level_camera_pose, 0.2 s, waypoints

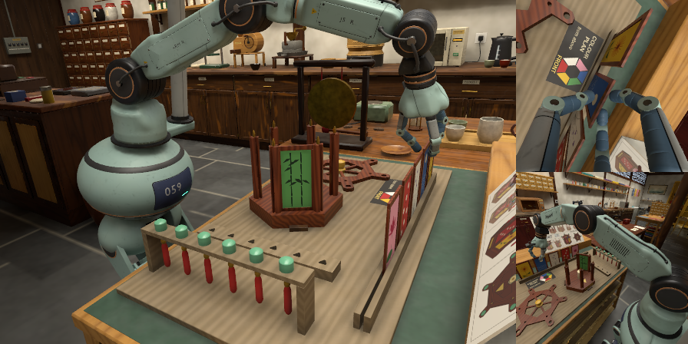R 363 256 773, 27 95 16, 82 -14 -56, 27, tips 0 -21 146, 19 10 146, -18 11 146. Base. Camera 1212, -2 36 93, 100 6 0
R591564443527595516582486444027t500500500i500500500m500500500 B500500500

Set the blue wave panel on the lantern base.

R591564443527595516582486444018t500504500i496498500m504497500
